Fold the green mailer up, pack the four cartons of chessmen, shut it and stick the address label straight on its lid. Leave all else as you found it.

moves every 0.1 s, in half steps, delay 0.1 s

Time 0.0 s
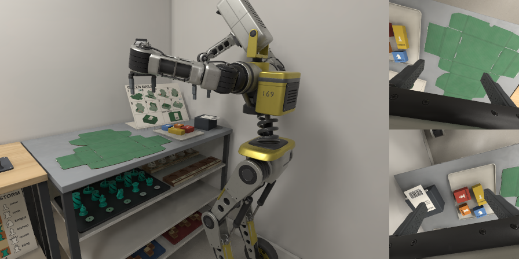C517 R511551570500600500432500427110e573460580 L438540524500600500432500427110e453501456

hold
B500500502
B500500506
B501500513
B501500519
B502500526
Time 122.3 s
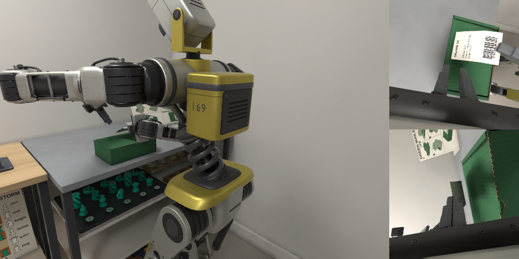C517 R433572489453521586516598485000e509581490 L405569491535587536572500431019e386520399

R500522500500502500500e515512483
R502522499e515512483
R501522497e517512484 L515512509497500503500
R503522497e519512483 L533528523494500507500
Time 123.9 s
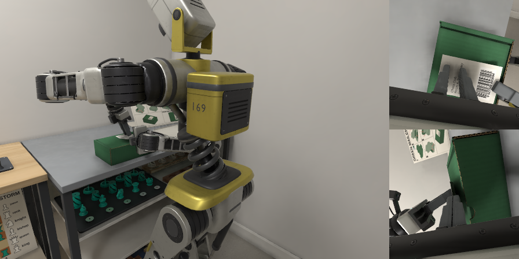C517 R435584488453521586515598485000e518586481 L423587503524594525572500431019e394524419

R500500500500500500512
R500500500
L500504500
R502498499
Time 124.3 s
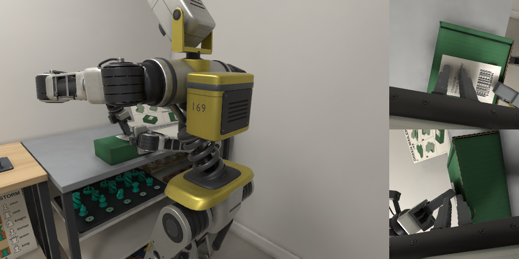C517 R435584488453521586515598485012e518586481 L423587503524594525572500431019e394524419

R505494496e505504491
R511490489e512508482
R518490482e520510475
R527494482
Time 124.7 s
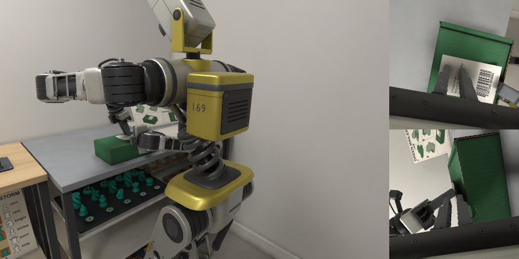C517 R436583487453521586515598485012e519587479 L423587503524594525572500431019e394524419

R540492499
R551492524 L503500497
R558494552e569498537 L514484486
R558496573e582492538 L528472473
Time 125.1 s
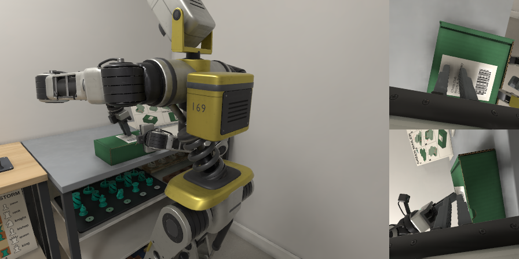C517 R444581486453521586516598485012e527588480 L423587502524594525572500431019e394524419

R550496585e577484546 L541476462
R540494592 L543494458
R534494594 L530510468
R532494595 L518520482
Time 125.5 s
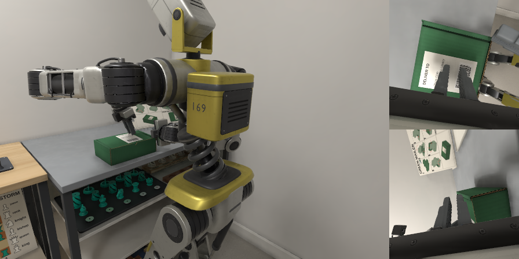C517 R455580504453521586516598485012e543585490 L430583495524594525572500431019e391521415

R533494597 L510524492
R532494595 L504522498
R532494595e551444557 L500514500
R530494583e544446549 L500500500
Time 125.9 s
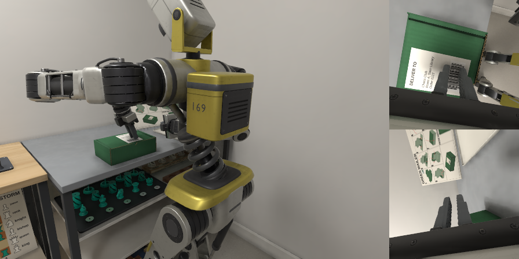C517 R462579525453521586516598485012e555576502 L433587493524594525572500431019e391523414

R517496547 L500486500
R505500513500500500500 L500474500
L497478499
hold
